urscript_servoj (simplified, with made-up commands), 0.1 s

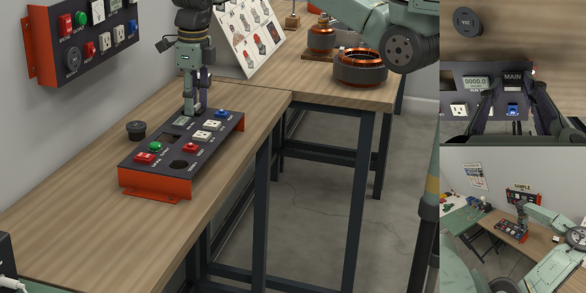R joints 18 110 -87 103 -70 89 76, 619 289 67, 1 0 -100, 17 -98 0, 40. Torso joints 618. Camera -55 1325 578, 45 -77 -45, -86 -51 0
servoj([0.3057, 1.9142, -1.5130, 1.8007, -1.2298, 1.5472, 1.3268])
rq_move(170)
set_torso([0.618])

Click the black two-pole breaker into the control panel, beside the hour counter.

servoj([0.3061, 1.9142, -1.5138, 1.8050, -1.2304, 1.5448, 1.3301])
rq_move(138)
